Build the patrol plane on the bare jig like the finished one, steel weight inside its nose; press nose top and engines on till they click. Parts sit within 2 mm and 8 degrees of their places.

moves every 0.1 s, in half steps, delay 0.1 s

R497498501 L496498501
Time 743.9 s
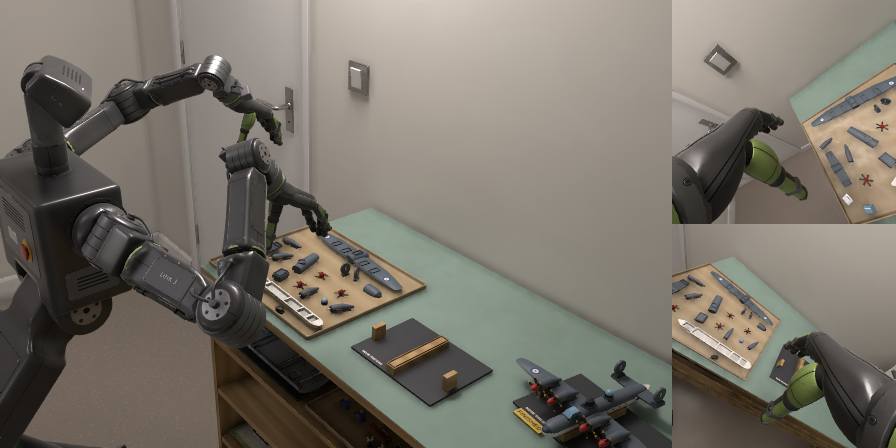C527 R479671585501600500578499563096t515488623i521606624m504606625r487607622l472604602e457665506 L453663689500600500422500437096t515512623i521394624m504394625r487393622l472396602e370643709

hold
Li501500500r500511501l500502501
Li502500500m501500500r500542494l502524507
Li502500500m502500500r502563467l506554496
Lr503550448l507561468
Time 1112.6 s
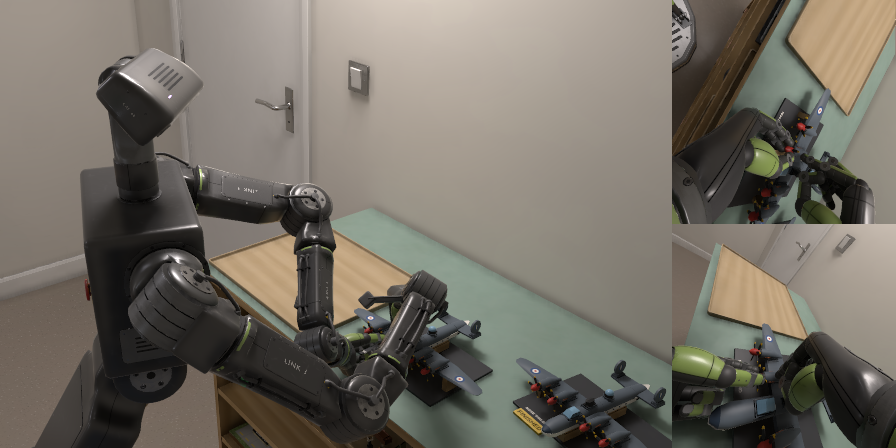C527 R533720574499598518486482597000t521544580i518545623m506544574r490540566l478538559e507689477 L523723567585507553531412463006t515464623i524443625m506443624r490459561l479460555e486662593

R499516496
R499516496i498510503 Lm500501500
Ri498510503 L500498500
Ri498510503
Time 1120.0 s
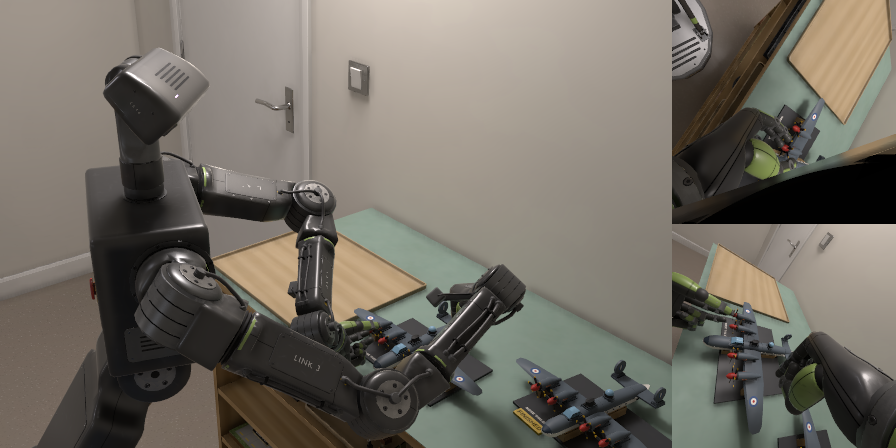C527 R559702547498599516487484598000t521544580i517548625m506544574r490540566l478538559e515676465 L517714566578515560540413471025t515473624i524433625m506433625r490459566l479461560e486660594

R497498501 L495460538471448526500e502428537
L494474545465444526500e495430543
Re503494499 L496484547461442524500e485452554
L495490549459440519500e471486568
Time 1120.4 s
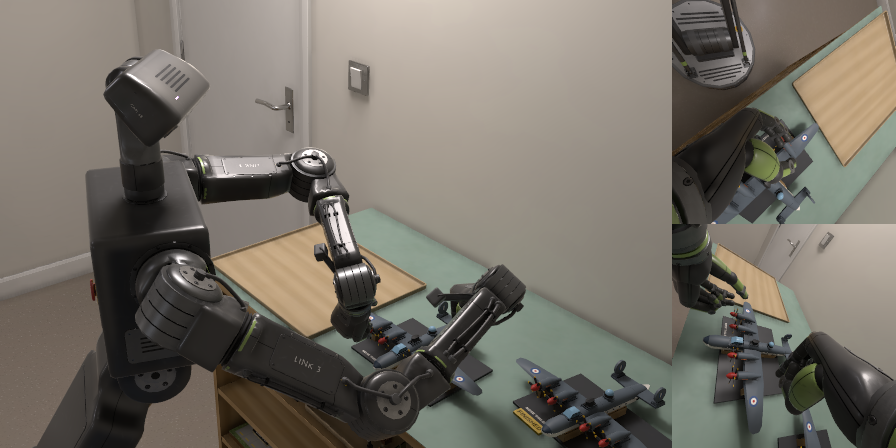C527 R559702547498599516487484598000t521544580i517548625m506544574r490540566l478538559e515676465 L515707576541547578561422514025t515473624i524433625m506433625r490459566l479461560e485643605

L492492552456440516500e462506576
L491494554455442511500e454512579
L491494554456442505500e448510579
L489496553455442501500
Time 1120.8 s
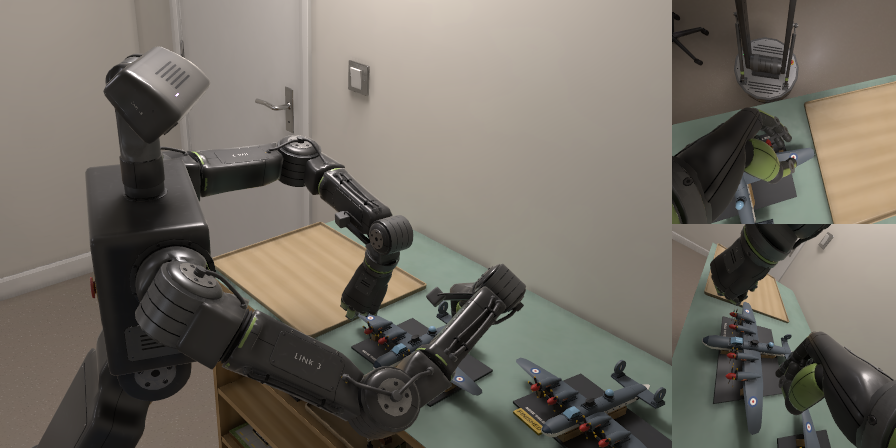C527 R559703547498599516487484598000t521544580i517548625m506544574r490540566l478538559e515676464 L512707587503574567550441563025t515473624i524433625m506433625r490459566l479461560e476645622

L490494556455442494500
L488496555455444490500
L486496557456444486500
L484496556460442481500
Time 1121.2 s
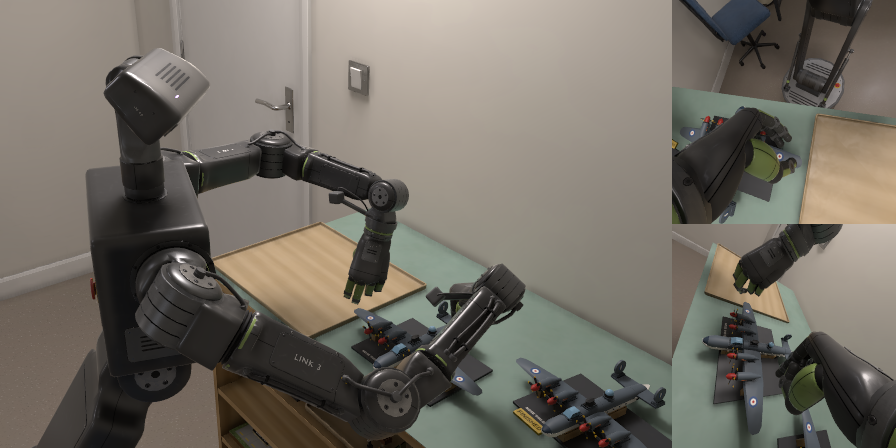C527 R559702547498599516487484598000t521544580i517548625m506544574r490540566l478538559e515676464 L510707598486592535513466593025t515473624i524433625m506433625r490459566l479461560e458649639

L485496554461442477500
L484498550467448475500
L485498541474456478500
L487498529482466481500
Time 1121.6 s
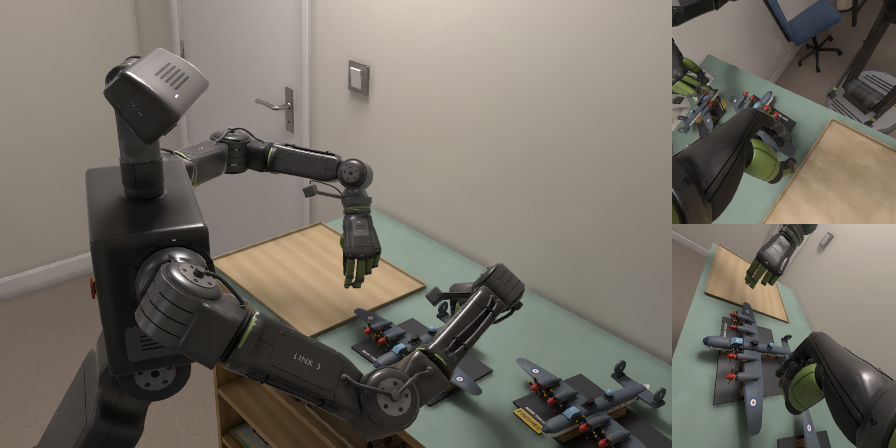C527 R559702547498599516487484598000t521544580i517548625m506544574r490540566l478538559e516676464 L507707607494600507472492596025t515473624i524433625m506433625r490459566l479461560e435652650

L491498518488478487500
L495498509494488494500
hold
hold
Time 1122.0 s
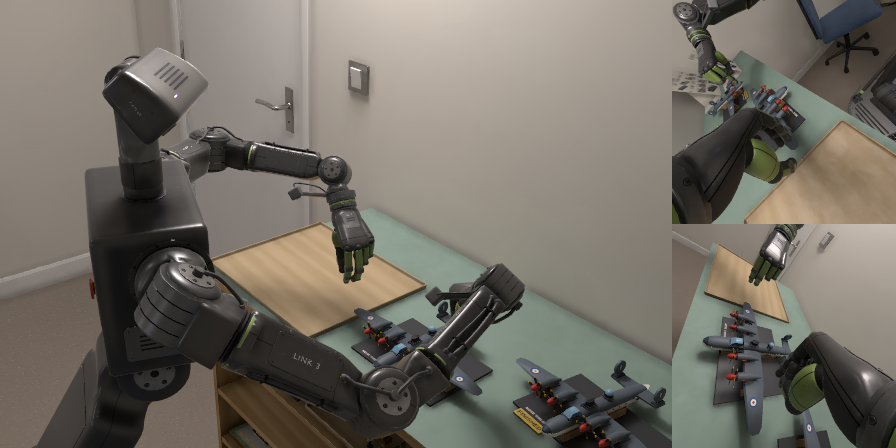C527 R559702547498599516487484598000t521544580i517548625m506544574r490540566l478538559e516676464 L507707610500600500461500592025t515473624i524433625m506433625r490459566l479461560e428652652

hold
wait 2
R499498496 L500498494
hold
hold
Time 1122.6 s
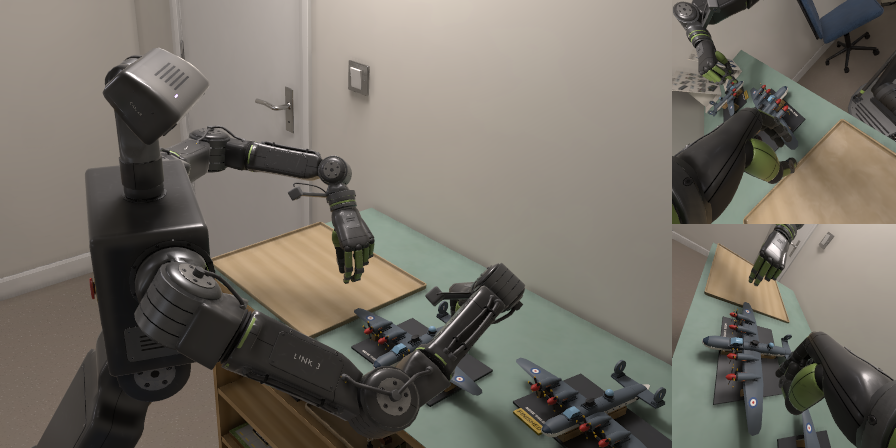C527 R559702547498599516487484598000t521544580i517548625m506544574r490540566l478538559e516676464 L507707610500600500461500592025t515473624i524433625m506433625r490459566l479461560e428652652

hold
hold
hold
hold
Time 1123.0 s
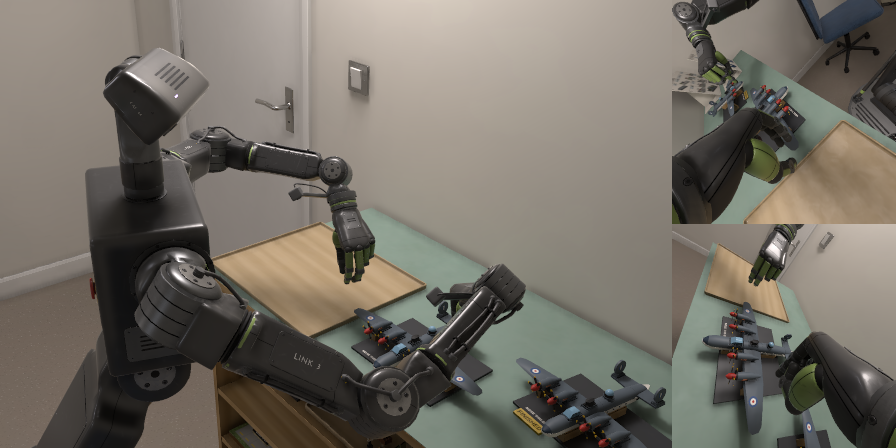C527 R559702547498599516487484598000t521544580i517548625m506544574r490540566l478538559e516676464 L507707610500600500461500592025t515473624i524433625m506433625r490459566l479461560e428652652

hold
hold
hold
hold
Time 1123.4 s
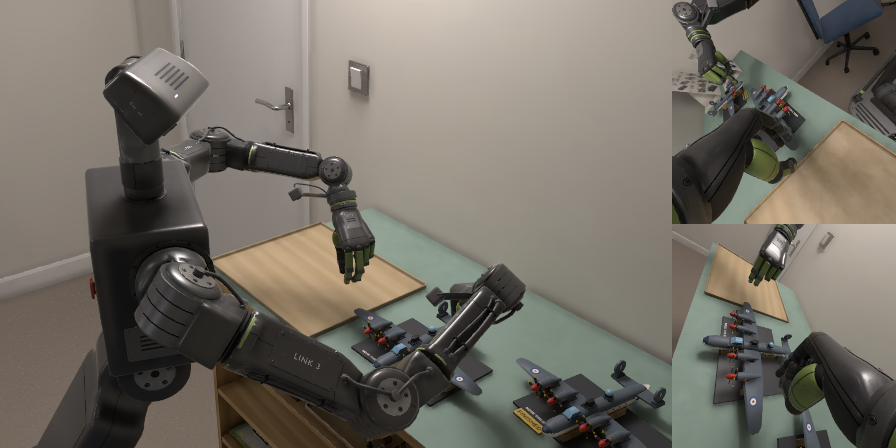C527 R559702547498599516487484598000t521544580i517548625m506544574r490540566l478538559e516676464 L507707610500600500461500592025t515473624i524433625m506433625r490459566l479461560e428652652

done
